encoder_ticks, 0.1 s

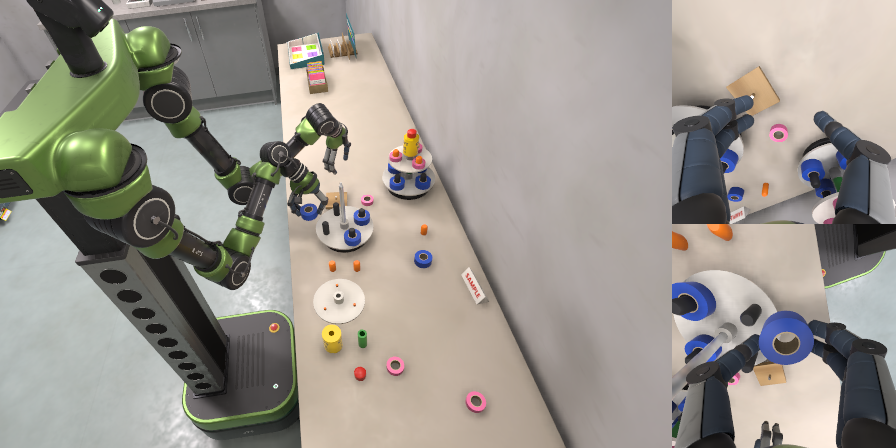R joints -55 16 111 -39 -105 -129, 403 120 136, 0 0 -100, -97 24 0, 48, tips 0 -32 145, 12 34 147, -12 33 147. L joints 10 11 117 -23 -94 -151, 528 342 132, 0 0 -100, 68 73 0, 67, tips 0 42 145, 12 -41 146, -12 -41 146. Torso joints 646. Base. Camera 439 -803 1044, 3 68 -73, 99 -13 -7
1424,2227,3308,1607,849,584,48,0,-32,145,12,34,147,-12,33,147,2159,2175,3374,1786,982,327,67,0,42,145,12,-41,146,-12,-41,146,646,0,0,2048

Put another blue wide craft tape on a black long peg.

1465,2232,3297,1637,867,565,33,0,-21,143,12,25,145,-12,24,145,2158,2175,3374,1785,982,327,67,0,43,145,12,-41,146,-12,-41,146,646,0,0,2048
